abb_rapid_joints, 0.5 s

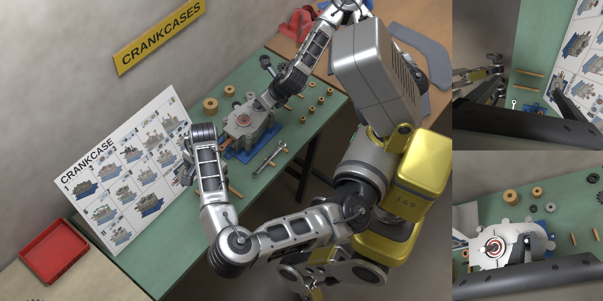R joints 106 33 -106 125 65 -84 106, 432 -109 135, 52 -10 -85, -19 -98 0, 12. L joints 122 56 -112 110 108 -88 130, 406 247 192, 0 0 -100, 98 -19 0, 110. Torso joints 378. Base. Camera 40 769 1282, 28 -48 -83, -87 -50 0
T_ROB_R: MoveAbsJ [105.9,33.0,-106.5,125.1,65.2,-83.6,105.7], vmax, fine, tool0;
T_ROB_R: g_MoveTo 12.1;
T_ROB_L: MoveAbsJ [121.8,55.8,-112.2,110.1,107.8,-88.5,129.6], vmax, fine, tool0;
T_ROB_L: g_MoveTo 110.0;
Set_torso [378.0];
Set_base [0.0,0.0,0.0];

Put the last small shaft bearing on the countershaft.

T_ROB_R: MoveAbsJ [104.0,32.9,-107.8,124.2,63.1,-82.3,105.9], vmax, fine, tool0;
T_ROB_R: g_MoveTo 11.6;
T_ROB_L: MoveAbsJ [121.6,55.4,-112.1,109.5,108.0,-88.5,129.3], vmax, fine, tool0;
Set_torso [377.0];
Set_base [-0.1,0.0,0.0];
